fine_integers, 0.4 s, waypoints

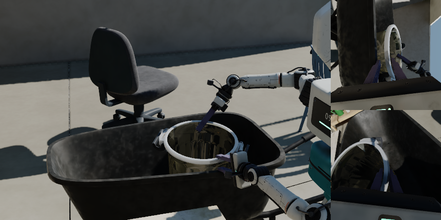R 330 -675 121, 62 3 -78, -36 -88 -32, 22. L 344 -374 106, 16 -95 -29, 8 -28 96, 40. Camera 965 1121 998, -24 -89 -38, -97 26 -1
33024,-67526,12118,-27152,6795,-9312,2211,34369,-37394,10606,18539,1792,939,3972

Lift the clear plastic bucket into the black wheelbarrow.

32996,-70991,11500,-26772,6961,-8989,0,33420,-31802,13375,18519,1792,929,3972
